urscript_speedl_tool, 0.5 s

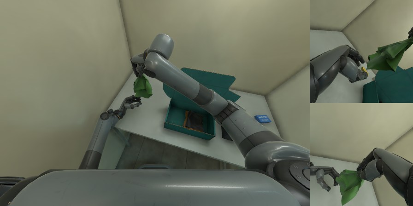R -84 348 432, -12 99 12, -67 -17 72, 0, tips 16 37 124, 24 50 125, 6 48 124, -14 43 56. L -105 540 403, 97 -1 24, 24 -10 -97, 29, tips 17 -24 123, 26 -70 125, 6 -70 125, -15 -70 121. Base. Head 0 54. Camera 678, 0 81 58, 100 0 0

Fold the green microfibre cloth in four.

speedl(in_tool([0.000, 0.000, 0.000, 0.00, 0.00, 0.00]), a=5) # right
rq_move(255) # right
set_thumb([0.000, 0.000, 0.000]) # right
set_index([0.000, 0.000, 0.000]) # right
set_middle([0.000, 0.000, 0.000]) # right
set_ring([0.000, 0.000, 0.000]) # right
speedl(in_tool([0.007, 0.005, 0.053, 0.00, 0.00, 0.00]), a=5) # left
rq_move(177) # left
set_thumb([0.000, 0.000, 0.000]) # left
set_index([0.000, 0.000, 0.000]) # left
set_middle([0.000, 0.000, 0.000]) # left
set_ring([0.000, 0.000, 0.000]) # left
set_base([0.000, 0.000, 0.000])
set_head([0.00, 0.00])
